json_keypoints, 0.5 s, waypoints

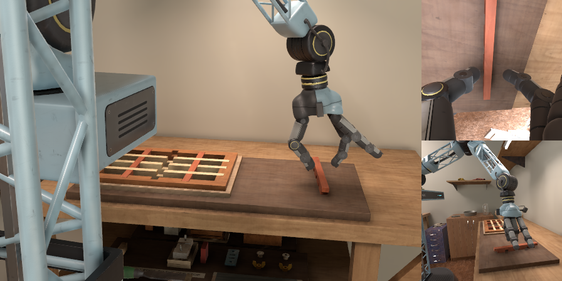R 763 -305 923, 3 -16 -99, 19 -97 17, 37, tips 0 -31 176, 30 119 162, 0 29 178, -30 122 159. Base. Camera -465 -375 1308, 93 26 -27, 28 -96 1
{"arm": {"points": [758.6, -285.4, 1041.1, 757.1, -277.4, 918.0, 768.2, -332.6, 927.6], "thumb": [0.0, -31.3, 176.1], "index": [30.3, 118.9, 162.2], "middle": [0.0, 29.1, 178.0], "ring": [-30.3, 121.9, 159.5]}, "base": [0.0, 0.0, 0.000]}

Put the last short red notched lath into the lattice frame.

{"arm": {"points": [759.3, -284.4, 1009.6, 760.7, -290.6, 888.9, 765.9, -317.6, 893.6], "thumb": [0.0, -14.8, 176.1], "index": [30.3, 124.2, 156.7], "middle": [0.0, 14.1, 178.0], "ring": [-30.3, 124.6, 156.8]}, "base": [0.2, 0.0, 0.000]}
